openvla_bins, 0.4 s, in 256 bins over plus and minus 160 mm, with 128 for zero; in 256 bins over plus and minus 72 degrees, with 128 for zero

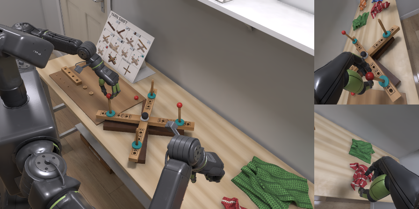R 135 219 824, -10 73 67, 90 -22 37, 22, tips 15 21 124, 15 73 125, 7 44 74, -9 40 66, -21 39 59. L -221 -46 1244, -8 73 68, -94 -29 20, 18, tips 14 -30 125, 24 -63 125, 7 -62 124, -10 -43 56, -22 -42 51. Base. Camera 1023, 9 -73 -67

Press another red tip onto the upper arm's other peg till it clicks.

128 128 128 128 128 128 58 128 128 128 128 128 128 128 128 128 128 128 128 128 128 128 128 128 128 128 128 128 3 130 112 121 127 135 125 127 136 125 128 128 129 128 128 128 128 128 128
